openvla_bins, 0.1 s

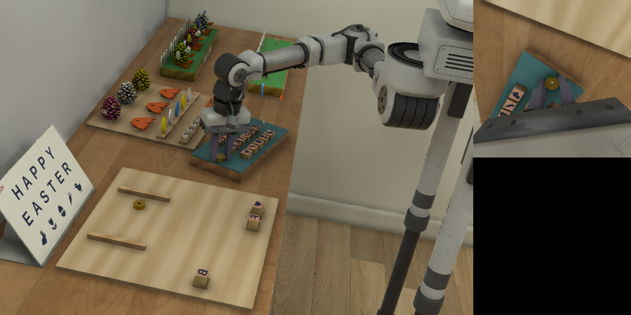R -40 -7 1706, -13 87 48, -92 7 -37, 25. Base. Camera 1661, 13 -87 -48

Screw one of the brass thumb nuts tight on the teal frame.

128 128 128 123 164 148 40 128 128 128
